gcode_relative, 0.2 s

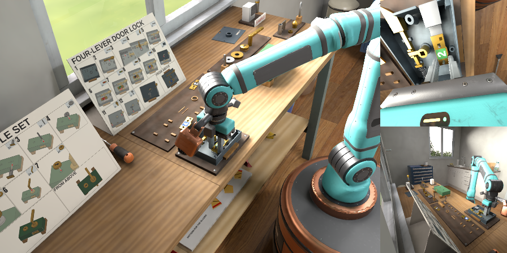R 327 483 885, 0 0 -100, -98 -17 0, 24. Camera -285 1117 1737, 57 -50 -65, -69 -72 -5

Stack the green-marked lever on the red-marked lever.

G91 G1 X0.2 Y0.1 Z0.5 A0.0 B0.0 C0.0 S38.6
